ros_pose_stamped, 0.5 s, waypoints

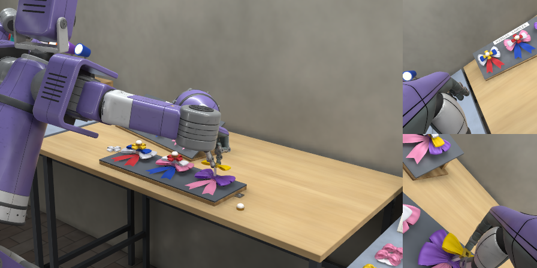R 464 -324 84, 0 -20 -98, 100 -1 0, 6, tips 15 31 124, 16 59 126, 6 44 73, -10 40 64. L 388 381 249, 0 0 -100, -100 0 0, 96, tips 15 12 123, 21 -106 124, 4 -106 125, -13 -107 122. Base. Camera -797 -1233 690, 75 58 -32, 62 -79 3
right_pose: {position: {x: 0.4637, y: -0.3242, z: 0.0836}, orientation: {x: 0.709, y: 0.698, z: -0.073, w: 0.072}}
right_gripper: {position: 0.0055}
right_thumb: {thumb_x: 0.0149, thumb_y: 0.0309, thumb_z: 0.1244}
right_index: {index_x: 0.0157, index_y: 0.0591, index_z: 0.1256}
right_middle: {middle_x: 0.0061, middle_y: 0.0436, middle_z: 0.0726}
right_ring: {ring_x: -0.0100, ring_y: 0.0403, ring_z: 0.0644}
left_pose: {position: {x: 0.3877, y: 0.3808, z: 0.2493}, orientation: {x: 0.707, y: -0.707, z: 0.000, w: 0.000}}
left_gripper: {position: 0.0960}
left_thumb: {thumb_x: 0.0150, thumb_y: 0.0120, thumb_z: 0.1231}
left_index: {index_x: 0.0211, index_y: -0.1057, index_z: 0.1242}
left_middle: {middle_x: 0.0040, middle_y: -0.1062, middle_z: 0.1253}
left_ring: {ring_x: -0.0126, ring_y: -0.1069, ring_z: 0.1215}
base: {forward: 0.0000, left: 0.0000, turn_left: 0.000}

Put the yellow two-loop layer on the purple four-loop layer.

right_pose: {position: {x: 0.4637, y: -0.3242, z: 0.0756}, orientation: {x: 0.705, y: 0.702, z: -0.072, w: 0.072}}
right_gripper: {position: 0.0041}
right_thumb: {thumb_x: 0.0149, thumb_y: 0.0311, thumb_z: 0.1239}
right_index: {index_x: 0.0158, index_y: 0.0587, index_z: 0.1250}
right_ring: {ring_x: -0.0100, ring_y: 0.0403, ring_z: 0.0650}
left_pose: {position: {x: 0.3875, y: 0.3808, z: 0.2493}, orientation: {x: 0.707, y: -0.707, z: 0.000, w: 0.000}}
base: {forward: -0.0007, left: 0.0006, turn_left: 0.000}
